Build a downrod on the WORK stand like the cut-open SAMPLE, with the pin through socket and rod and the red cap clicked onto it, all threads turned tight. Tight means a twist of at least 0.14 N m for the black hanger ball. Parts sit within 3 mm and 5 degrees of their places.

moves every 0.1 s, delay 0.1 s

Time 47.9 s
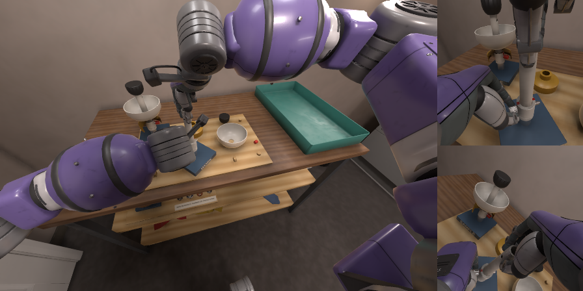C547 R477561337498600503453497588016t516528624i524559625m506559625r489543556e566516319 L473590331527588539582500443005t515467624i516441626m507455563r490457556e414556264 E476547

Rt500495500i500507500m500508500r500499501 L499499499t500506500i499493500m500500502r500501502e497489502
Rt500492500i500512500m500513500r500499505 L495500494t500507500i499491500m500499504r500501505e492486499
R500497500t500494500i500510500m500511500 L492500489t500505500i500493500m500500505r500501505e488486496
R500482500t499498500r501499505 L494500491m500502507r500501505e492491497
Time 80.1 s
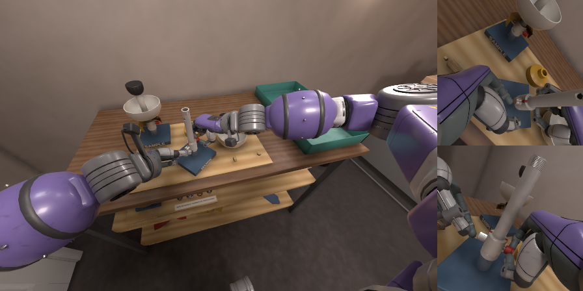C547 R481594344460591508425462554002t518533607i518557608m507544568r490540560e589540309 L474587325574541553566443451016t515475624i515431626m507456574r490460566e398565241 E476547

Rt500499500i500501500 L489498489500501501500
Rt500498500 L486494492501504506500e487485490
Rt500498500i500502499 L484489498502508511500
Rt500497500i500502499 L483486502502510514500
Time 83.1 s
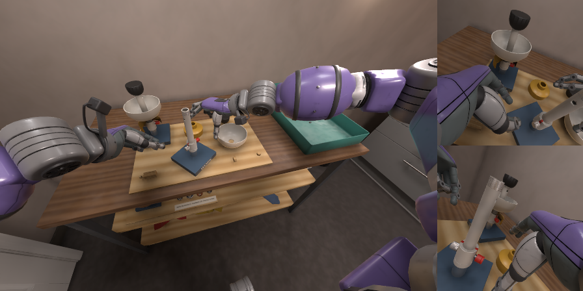C547 R487583352460591508425463555096t515488623i523604625m507606625r490540566e591529308 L456576324564569534564477426016t515475624i515431626m507456574r490460566e388546236 E476547

R495507517486512501500 L483484504503510515500
R496506518486512501500 L483485504503511515500
R496506518486512500500 L484485504502511515500
R496506518486512500500 L485486504502510513500
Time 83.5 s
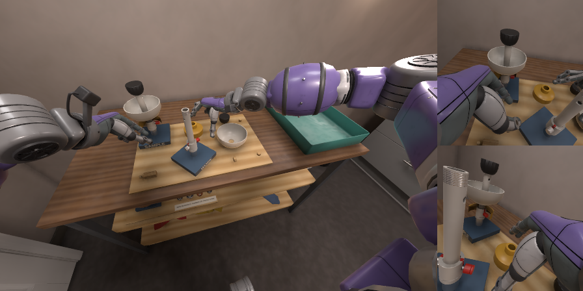C547 R485586359459591495437475574096t515488623i523604625m506606625r490540566e586530312 L448570325553580528554493416016t515475624i515431626m507456574r490460566e386539234 E476547

R495508522487512501500e481499510 L490491502502506509500
R494511527486512501500e477500511
R492514535486512501500e469504513
R491515539487512501500e465510513
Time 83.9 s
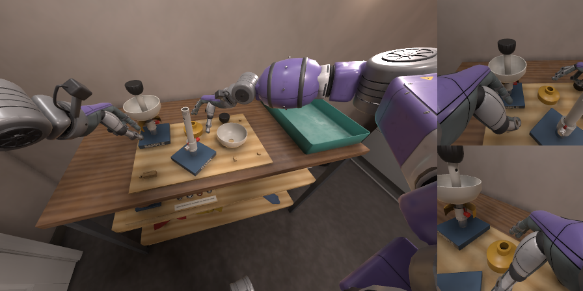C547 R482589368456588484451492587096t515488623i523604625m506606625r490540566e578529316 L445566326546585526549500413016t515475624i515431626m507456574r490460566e386536234 E476547

R493511526493508500500e476510508
Re492505502
hold
hold
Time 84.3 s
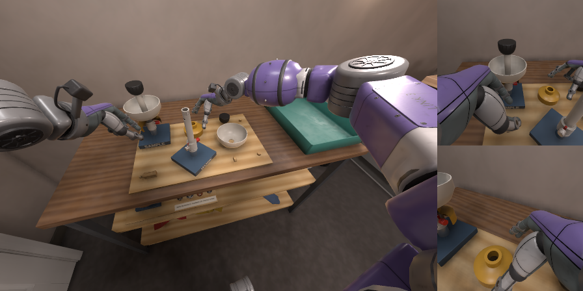C547 R480593377454587480460500591096t515488623i523604625m506606625r490540566e569533319 L445567326546585526549500413016t515475624i515431626m507456574r490460566e386536234 E476547

R495509497
R489519495
R486524493
R487522493
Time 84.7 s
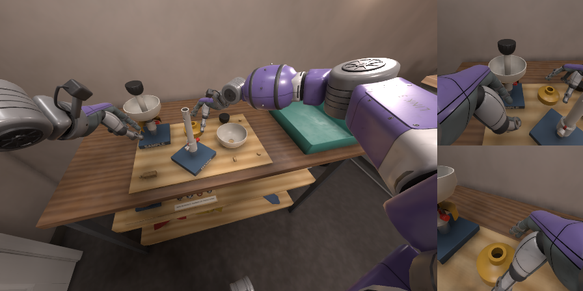C547 R477598376454587480460500591096t515488623i523604625m506606625r490540566e567534320 L445566326546585526549500413016t515475624i515431626m507456574r490460566e386536234 E476547

R491516495
R494512497t500504501i500498500m500497500
R497507499t500507501i500496500m500495500
R499502500i500496500m500495500
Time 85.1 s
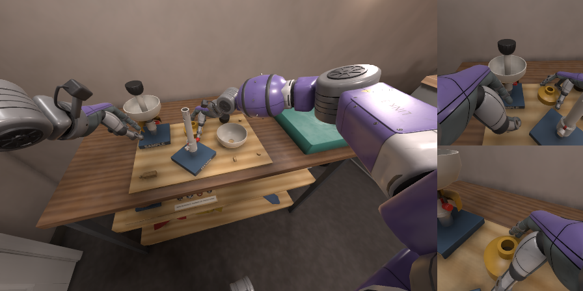C547 R473604374454587480460500591096t515489623i523601626m506605625r490540566e563537320 L445566326546585526549500413016t515475624i515431626m507456574r490460566e386536234 E476547

Rt500506501i501500499m500495500
R500500500500499500500i501507498m500495500
Rt500499501m500495500
R500500500500501500500t500497500m500495500
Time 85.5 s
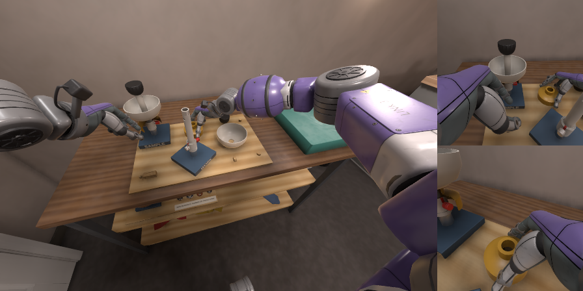C547 R473604374454587480459500591088t515495624i524599627m506598625r490540566e563538320 L445566326546585526549500413016t515475624i515431626m507456574r490460566e386536234 E476547

R500500500500501500500m500495500
Rm500495500
Rt500499500m500499500
Rt500509502i500497501m500497500r500500499
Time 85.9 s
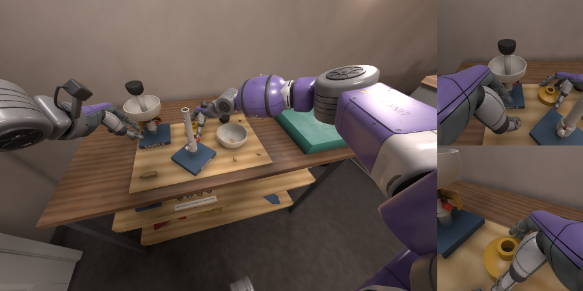C547 R473604374454587480460500591091t515492624i524603625m506593625r490540566e563537320 L445566326546585526549500413016t515475624i515431626m507456574r490460566e386536234 E476547

Rt501519503i499492502m500493500r500500497
Rt501524502i499489502m500489499
Rt500519502m500489499r500500497
Ri500495501m500486499r500500497
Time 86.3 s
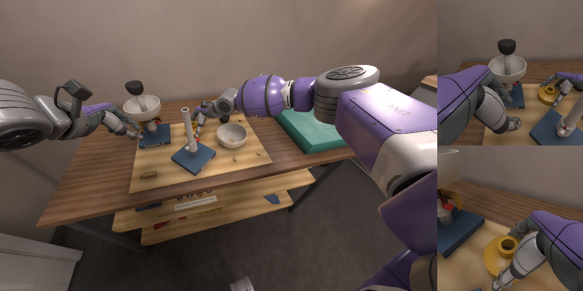C547 R473604374454587480460500591078t516501626i523595627m506593625r490540563e563537320 L445566326546585526549500413016t515475624i515431626m507456574r490460566e386536234 E476547

Rt499516501i500495501m500485499
Rr500500497
Rr500501497
R500498500
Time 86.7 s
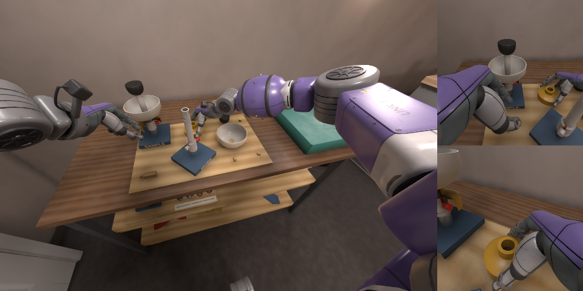C547 R473604374454587480460500591078t515500626i523594627m506592625r490540560e563537320 L445566326546585526549500413016t515475624i515431626m507456574r490460566e386536234 E476547

R500485500i500497501r500501497
R500470500e504482501
R500474500
Ri499495501r500501499
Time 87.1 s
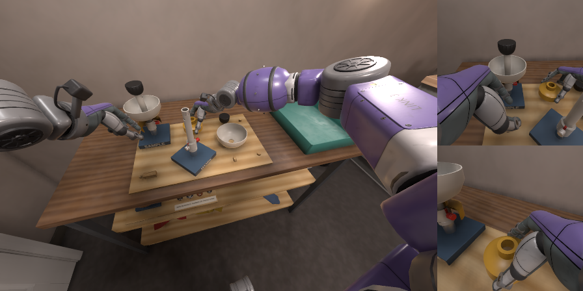C547 R473596374454587480460499592079t515500626i524595627m506592625r490542557e564534320 L445566326546585526549500413016t515475624i515431626m507456574r490460566e386536234 E476547

hold
hold
R501481499
R502463498
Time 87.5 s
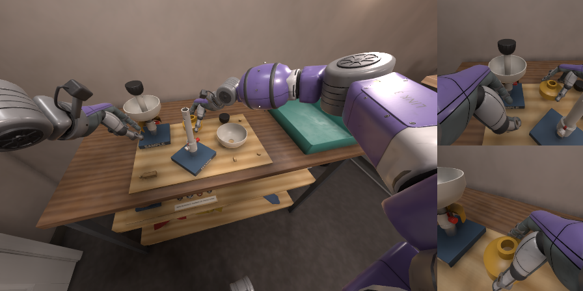C547 R473595373454587480460500591078t515500626i523594628m506592626r490543556e564532320 L445567326546585526549500413016t515475624i515431626m507456574r490460566e386536234 E476547

R505452496
R508454492
R510451490
R511451489e517477492 Le500501500
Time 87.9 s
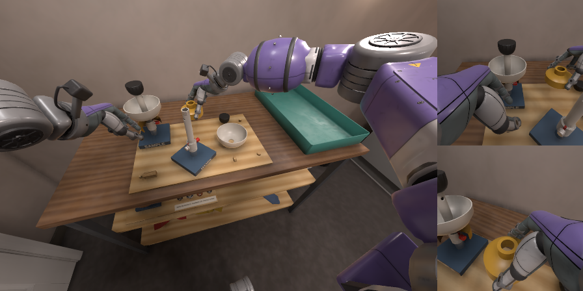C547 R476576371454587480460499592078t515500626i523594628m506592626r490543556e570524319 L445567326546585526549500413016t515475624i515431626m507456574r490460566e386536234 E476547

R510453488e516479491 Le500497500
R509455485e515482491
R507461479500499501500e516484490
R504468473
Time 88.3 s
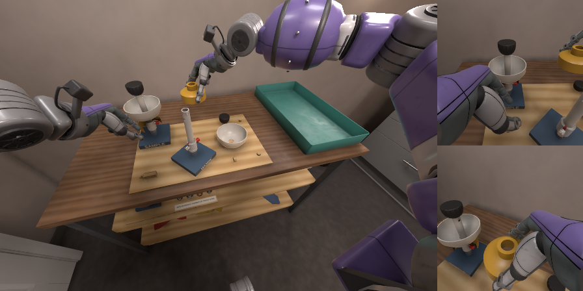C547 R480556365454587480460499592078t515500626i523594628m506592626r490543556e577516315 L445567326546585526549500413016t515475624i515431626m507456574r490460566e386535234 E476547

R500477466
R497483459500500501500
R495489454
R494493455
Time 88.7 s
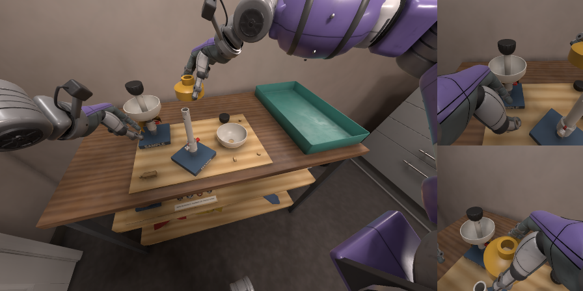C547 R480547350453586481460498591078t515500626i523594628m506592626r490543556e583511311 L445567326546585526549500413016t515475624i515431626m507456574r490460566e386535234 E476547

R495502465499499501500
R497509480e503499498
R499508493
hold
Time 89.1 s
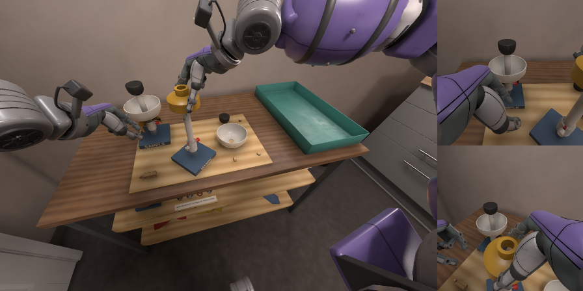C547 R478548338452585480459498591078t515500626i523594628m506592626r490543556e586510309 L445567326546585526549500413016t515475624i515431626m507456574r490460566e386535234 E476547

hold
R500500500
R500501500
R500508500
R500516500
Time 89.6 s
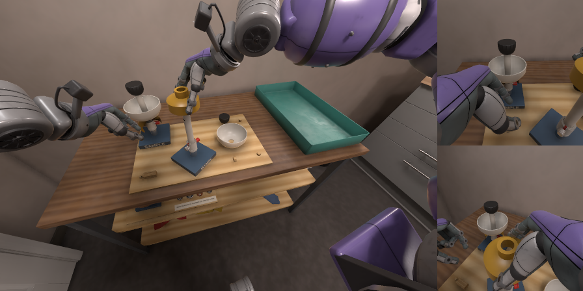C547 R478549337452585480459498591078t515500626i523594628m506592626r490543556e586510309 L445567326546585526549500413016t515475624i515431626m507456574r490460566e386535234 E476547

R500520500500501500500
R501519500
R501514500
R500509500
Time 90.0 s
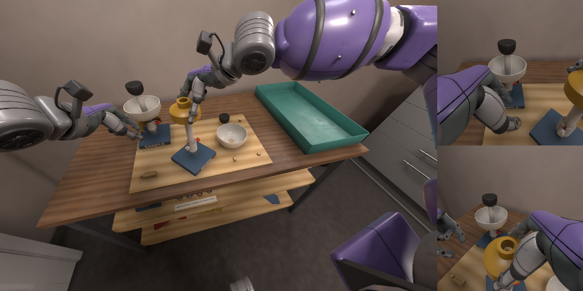C547 R478557337452585480460498591078t515500626i523594628m506592626r490543556e586513310 L445567326546585526549500413016t515475624i515431626m507456574r490460566e386535234 E476547

R500507500
R500507499
R500505500t499517501m500487499r500501500
hold
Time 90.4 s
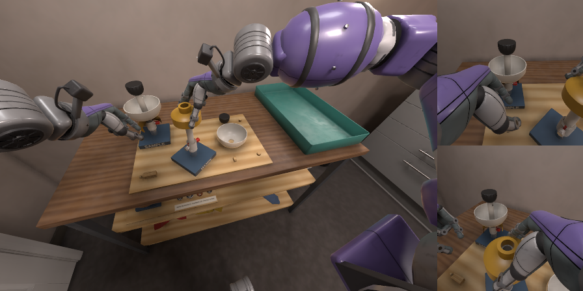C547 R478560337452585480460498591078t515500626i523594628m506592626r490543556e586515310 L445567326546585526549500413016t515475624i515431626m507456574r490460566e386535234 E476547

hold
hold
R500508499500500501500
R500518499
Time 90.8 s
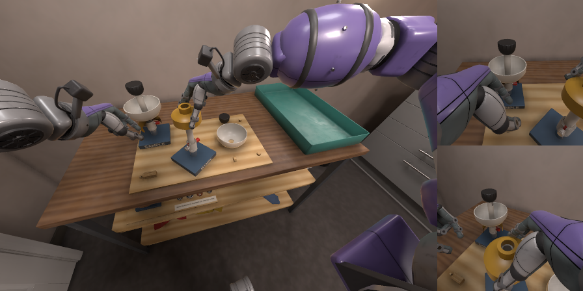C547 R478560337452585480460498591078t514500626i523594628m506592626r490544556e586515311 L445567326546585526549500413016t515475624i515431626m507456574r490460566e386535234 E476547

R500527500
R500532501e499511503
R500536500
R500536500
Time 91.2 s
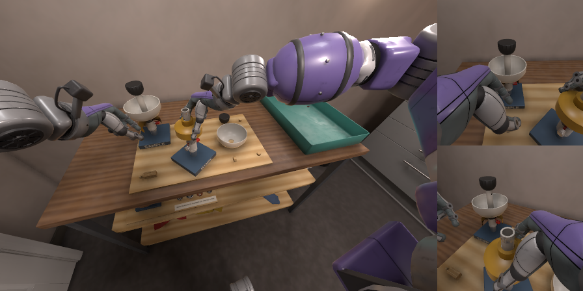C547 R478572337451585480460498591078t514500626i523594628m506592626r490544556e585519312 L445567326546585526549500413016t515475624i515431626m507456574r490460566e386535234 E476547

R500534500
R500529500
R500522500
R500515500
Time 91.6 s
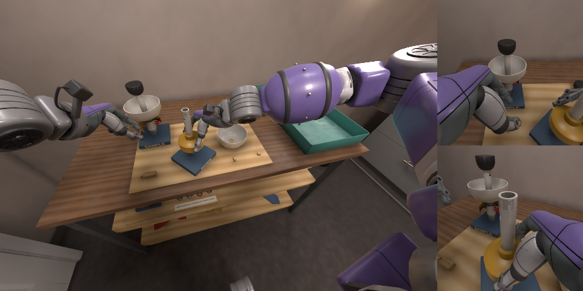C547 R478586337451585480460498591078t514500626i523594628m506592626r490544556e584527313 L445567326546585526549500413016t515475624i515431626m507456574r490460566e386535234 E476547

R500507500
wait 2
Rt501508501i500498500m500493500
Rt500499500i500501500m500499500
Rm500501500
R502499501t500499500i500502500m500502500
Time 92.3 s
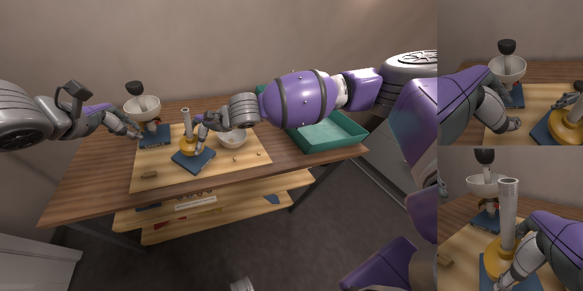C547 R478588337451585480460498591081t514498625i523594628m506592626r490544556e583529313 L445567326546585526549500413016t515475624i515431626m507456574r490460566e386535234 E476547

R511490505t500499500m500503500
R522480509t500498500m500503500e518484489
R528475511t500494499i500504499m500510500r500498504
R526476511t501494498i500507498m500511500r500497506
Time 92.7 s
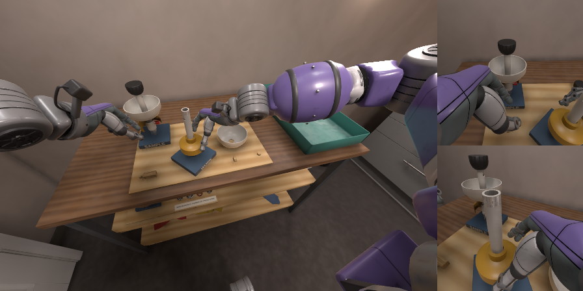C547 R484583340451585480460498592085t514496625i523596627m506596626r490544556e588526311 L445566326546585526549500413016t515475624i515431626m507456574r490460566e386535234 E476547

R515485507t501494499i500508498r500497507
Rt501495499i500506498r500499505
Rr500500504
R500500500
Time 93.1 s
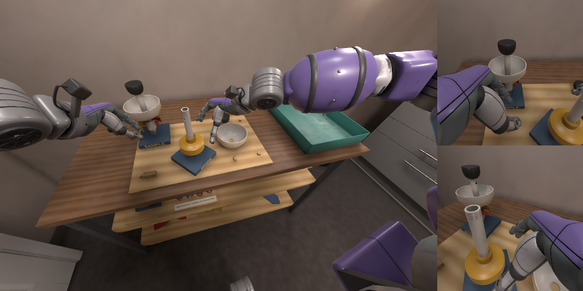C547 R489577342451585480460498591096t515489623i523603625m506606626r490540564e594522306 L445566326546585526549500413016t515475624i515431626m507456574r490460566e386535234 E476547

Ri500503499
Rt500497499i500508497m500502499r500500502
Rt500489495i499516492m500509495r499501516
Rt499482489i498519489m499517489r497525542
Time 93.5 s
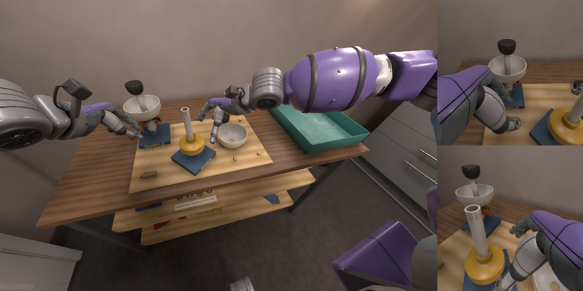C547 R490577342451585480460498591096t515487623i523607624m506607625r490540566e594522306 L445566326546585526549500413016t515475624i515431626m507456574r490460566e386535234 E476547

Rt498480486i498521484m498518487r496561547
Rt501485488m498513490r498588522
Rt500492493m499509492
Rt500497496
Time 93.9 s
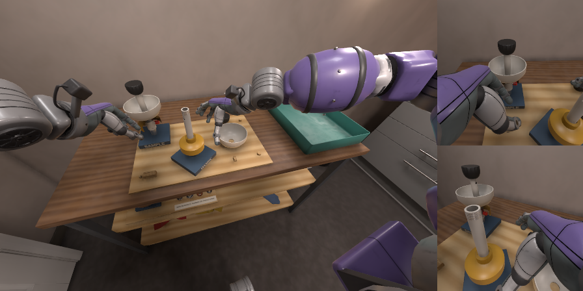C547 R490577342451585480460498591096t515465608i521629608m504627611r487621611e594522306 L445566326546585526549500413016t515475624i515431626m507456574r490460566e386535234 E476547

Rr501510493
R503502502t500502502i500496503m500497503r500497503
R518508512500500499500t501504505i500494505m500495505r500495504
R534514523500500498500
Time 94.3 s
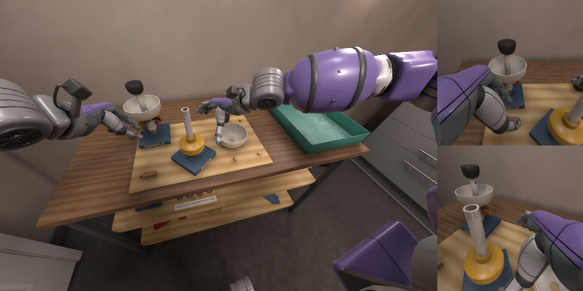C547 R491578343451585480459498591096t514465608i521628609m504628610r487628607e594522306 L445566326546585526549500413016t515475624i515431626m507456574r490460566e386535234 E476547

R542517528501500497500t500504504i500495504m500495504r500496503
R543517528501500497500t500504502e513504490
R543517528500500497500t500502500i500499500m500499500e511503491
R540516526501500497500t500505503i500497502m500498501e508504493
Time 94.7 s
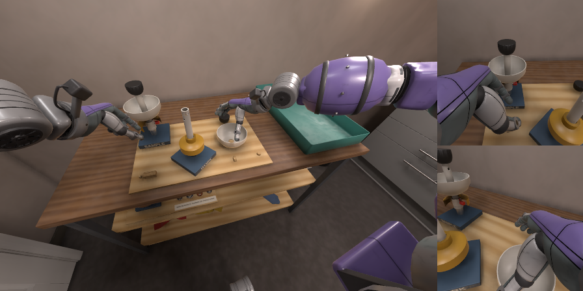C547 R508586355455587481460499591096t515470612i521622613m504623615r487623611e600525301 L445566326546585526549500413016t515475624i515431626m507456574r490460566e386535234 E476547

R526511516t500501501i500501500m500499500
R510504506t500503502i500497502m500497501
R501500501500500499500t500509504i500493503m500496501
Rt500498499i500499500m500501500
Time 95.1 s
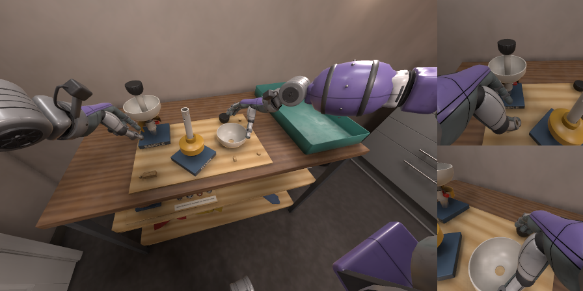C547 R517589360456588481460499591096t515473614i521621614m504621615r487623611e602526299 L445566326546585526549500413016t515475624i515431626m507456574r490460566e386535234 E476547

Rt500503502i500498501m500500501
R499502499t500507504i500496502m500498501
R494512497t500497498i500503498m500502499
R489521495i500505498
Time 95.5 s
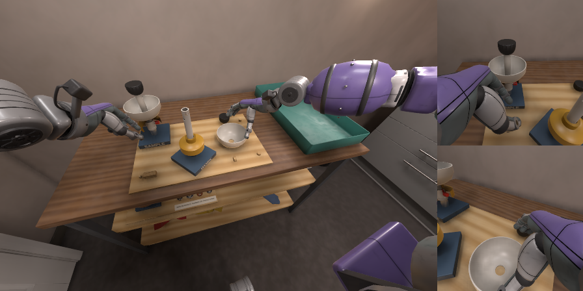C547 R517590360457588481460500591096t515479618i521616617m504619616r487623611e602526300 L445566326546585526549500413016t515475624i515431626m507456574r490460566e386535234 E476547

R488521496
R491516497t500501501i500500501m500498502r500498502
R496509498t500504503i500495504m500495504r500496504
Ri500494504r500495504
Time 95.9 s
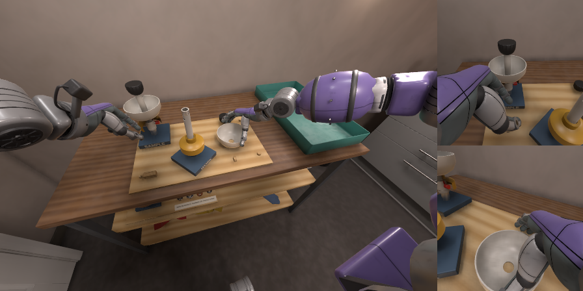C547 R513598358457588481459500591096t515474615i521621615m504621616r487622612e599527303 L445566326546585526549500413016t515475624i515431626m507456574r490460566e386535234 E476547

Rt500503502i500494504m500495504r500494504
Ri500494504m500495503r500493504
Ri500495503m500495503r500494504
Rt500502500i500494503m500494503r500495503
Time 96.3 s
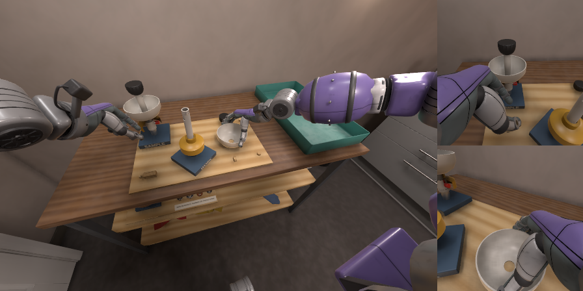C547 R513598358457588481459500591096t515478618i521614620m504615621r487614617e598528303 L445566326546585526549500413016t515475624i515431626m507456574r490460566e386535234 E476547

Rt500503502i500499501m500495503r500494503
Rt500504502m500495503r500494502
Rt500499500i500498501m499500500
Rt500506502i500493502m500498500
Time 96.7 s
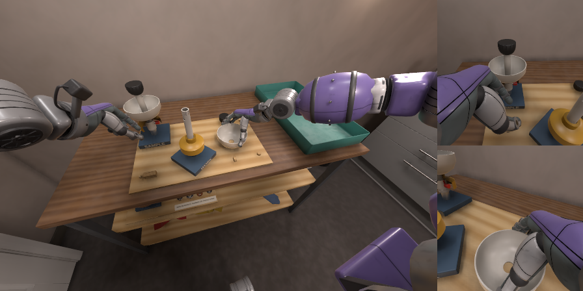C547 R513598358457588481460500591096t515479619i521613621m504611624r487607621e598528303 L445566326546585526549500413016t515475624i515431626m507456574r490460566e386535234 E476547

Rt500514504i500490503m500496500
Rt500519505i500489503m500494500
R500497500r500496501
R500482501t498514503i499487504m500492501r500497501
R499465500t497512503
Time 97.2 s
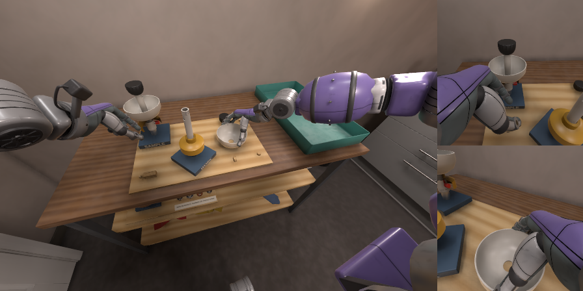C547 R513598358457588481460500591096t516484620i521612621m504612622r487608621e599527303 L445566326546585526549500413016t515475624i515431626m507456574r490460566e386535234 E476547

R495454497
R491453494e502486496
R486452492e498482499
R483452490e496483501
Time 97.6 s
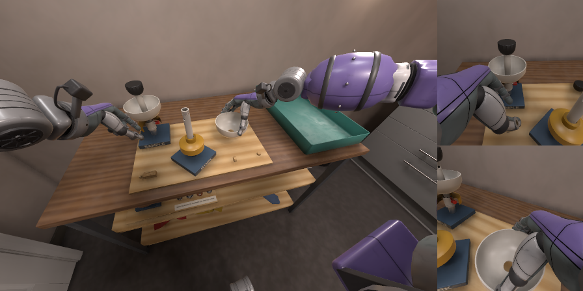C547 R511581357457588481460500592096t515483620i521612621m504612622r487608621e601524300 L445567326546585526549500413016t515475624i515431626m507456574r490460566e386535234 E476547

R483452489
R483450490
R483451490
R482452489t497512502i500486504r501496501
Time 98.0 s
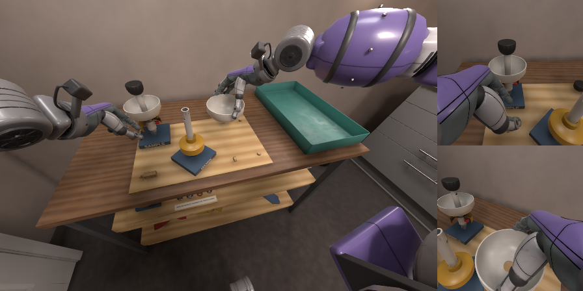C547 R504560353457588481460500592096t515483620i521612621m504611622r487608621e599517301 L445566326546585526549500413016t515475624i515431626m507456574r490460566e386535234 E476547

R482455489e488488507
R480459488e486491509
R474469485
R469482481
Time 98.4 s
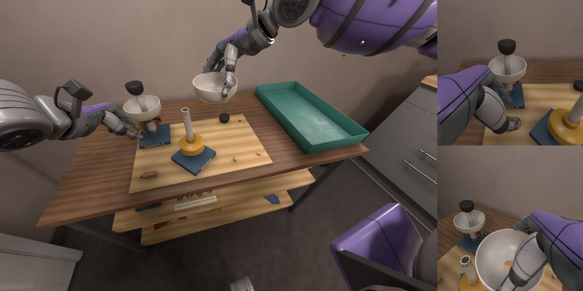C547 R496541348457588481460500591096t515483620i521611621m504612622r487608621e595511303 L445566326546585526549500413016t515475624i515431626m507456574r490460566e386535234 E476547

R463494477
R462505477
R470513483t497510502m501491502
R483515490
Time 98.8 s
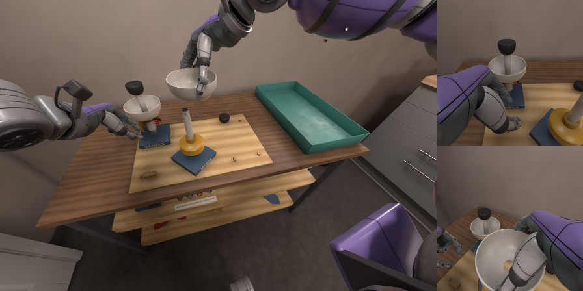C547 R481538339457588481460500591096t515483620i521612621m504612622r487608621e585506308 L445567326546585526549500413016t515475624i515431626m507456574r490460566e386535234 E476547

R494510495
R498504498
hold
hold
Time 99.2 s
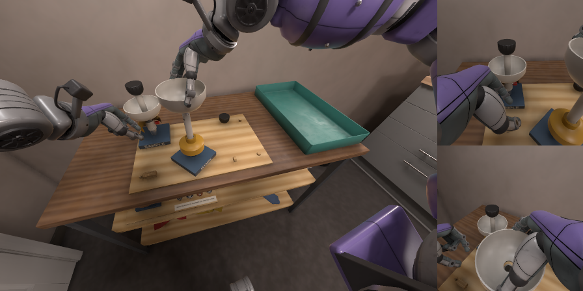C547 R477542336457588481460500591096t514483620i522611621m504611623r487608621e582506310 L445567326546585526549500413016t515475624i515431626m507456574r490460566e386535234 E476547

R501502501499499499500e500497499
R501504501498499499500t498510502r501495502
R500505501
R500506501
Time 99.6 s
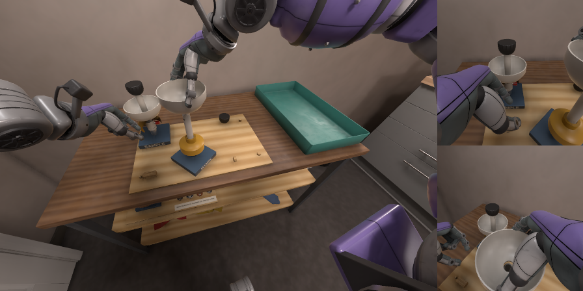C547 R477543337458588480459501591096t514483620i522611621m505611623r488608621e582506310 L445567326546585526549500413016t515475624i515431626m507456574r490460566e386535234 E476547

R500507500t499509502i499486504r500494502
R500507500
R500504500
hold
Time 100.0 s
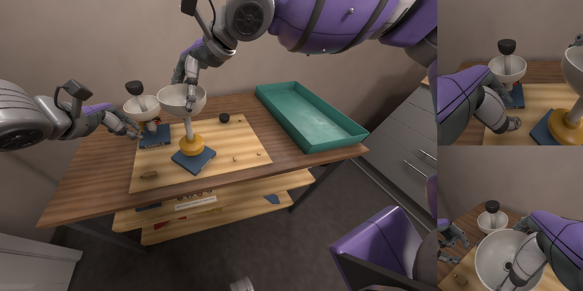C547 R477546337458588479459502591096t515483620i521611621m505611623r487607622e582507310 L445566326546585526549500413016t515475624i515431626m507456574r490460566e386535234 E476547

hold
hold
R500509499501501499500
R500520499502501498500
R500530499
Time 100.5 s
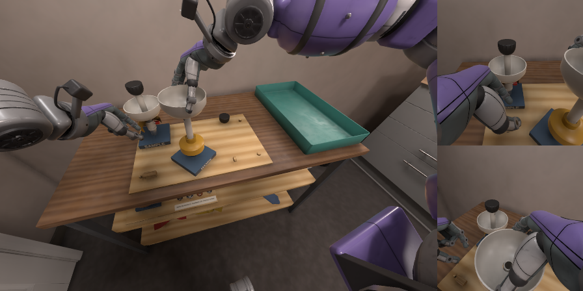C547 R477548337458589480459501591096t515482620i521611621m505611623r487607622e582508311 L445566326546585526549500413016t515475624i515431626m507456574r490460566e386535234 E476547

R500536500
R500537500e499513504
R500535500e497512504
R500525500e498510503
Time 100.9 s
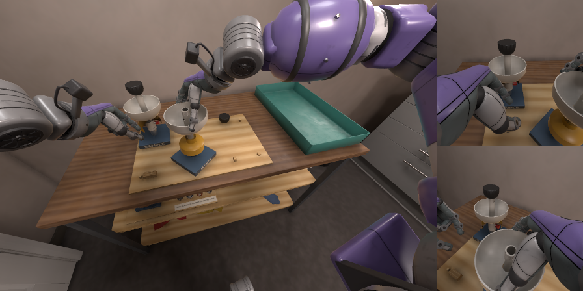C547 R477562337459589481460501591096t515482620i521611621m505611623r487607622e581513312 L445567326546585526549500413016t515475624i515431626m507456574r490460566e386535234 E476547

R500517499e499507502
Rt498510502i499485504r501494502
R500502500
hold
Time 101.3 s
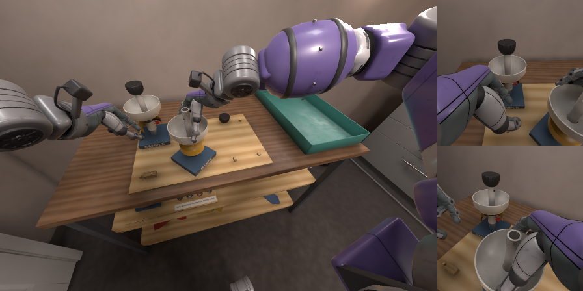C547 R477570336459589481460501591096t515482620i521611621m505611623r487607622e581516313 L445566326546585526549500413016t515475624i515431626m507456574r490460566e386535234 E476547

hold
R500501500500501500500t498508502i499489504m500494501r501495501
Rt499503501i500496502m500498501r500499500
Rt500499500i500501500m500501500r500501500
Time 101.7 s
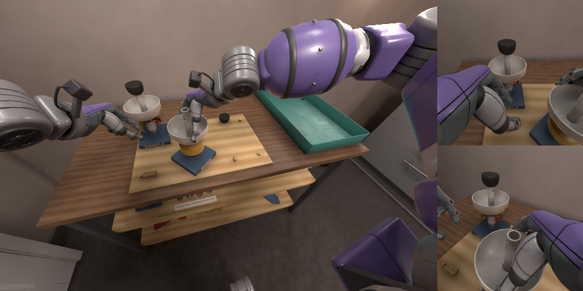C547 R477570337459589482460501592096t516482620i521611621m505611623r488607622e581516313 L445566326546585526549500413016t515475624i515431626m507456574r490460566e386535234 E476547

R500501500500499500500t500499499i500501499m500501499r500501499
Rt500498498i500501498m500502498r500502499
R500500500499501500500t499498498i500502498m500502498r500502498
Rt499496497i500506496m500506495r500507496
